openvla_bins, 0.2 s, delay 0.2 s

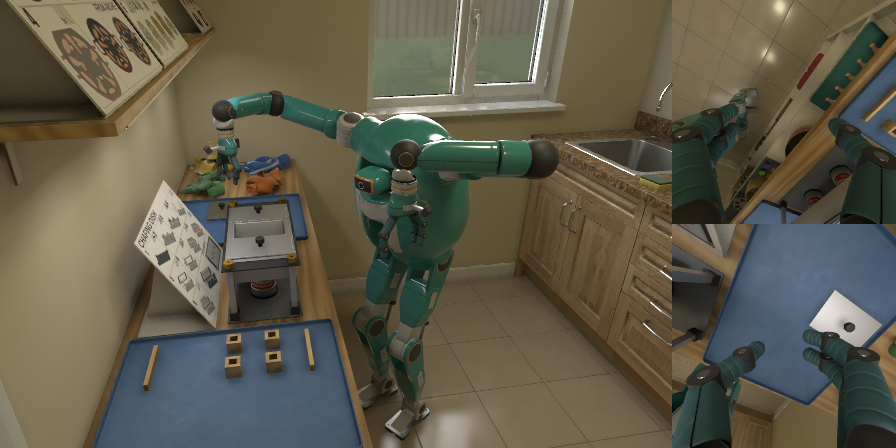R -368 -160 1679, 1 90 43, -68 -31 66, 41, tips 0 -30 145, 12 28 146, -12 29 147. L 162 55 1200, 1 90 43, -78 27 -57, 100, tips 0 59 145, 12 -58 147, -12 -58 147. Base. Camera 775, -1 -90 -43

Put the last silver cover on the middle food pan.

114 136 161 128 154 140 84 128 128 128 128 128 128 128 128 128 128 128 128 128 128 128 203 128 128 128 128 128 128 128 128 128 128 128 128
